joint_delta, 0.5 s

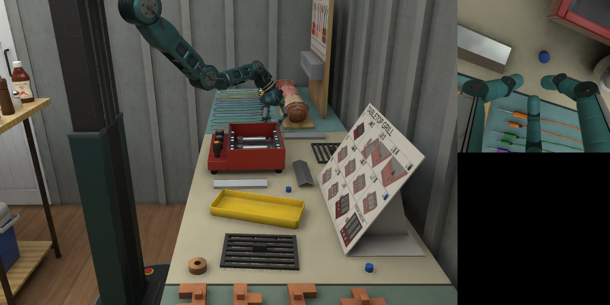R joints -46 36 57 -31 -68 -122, 491 362 62, 0 4 -100, -100 9 0, 26, tips 0 -24 152, 17 10 151, -17 10 151. Torso joints 792. Base. Camera 476 -1280 627, -10 92 -39, 100 9 -3

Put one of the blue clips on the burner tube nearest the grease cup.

R500507487462441581502t500502501i502501501m498501501 B500500500
